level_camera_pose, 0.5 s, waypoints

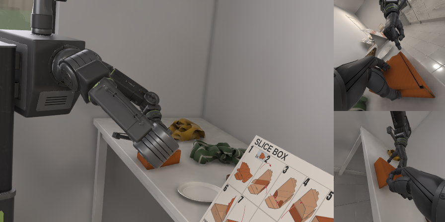R -26 549 1565, 8 97 24, 31 -26 92, 0, tips 28 66 80, 24 91 102, 5 34 53, -8 32 49, -19 32 46. L 15 553 1707, 9 98 -18, -44 20 88, 66, tips 12 -3 105, 18 -81 106, 3 -83 105, -11 -79 102, -24 -80 90. Base. Camera 1469, 2 23 97, 99 -10 0
R494637641508597524531474592000t500500500i500500500m500500500r500500500l500500500 L504638677509598482456520588066t500500500i500500500m500500500r500500500l500500500 B500500500

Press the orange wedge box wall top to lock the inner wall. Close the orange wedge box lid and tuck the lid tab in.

R505636633496597523502478597000t499500500i500501500 L504639677508598483457518588051t501498500i500503500m500503500r500502500l500502501
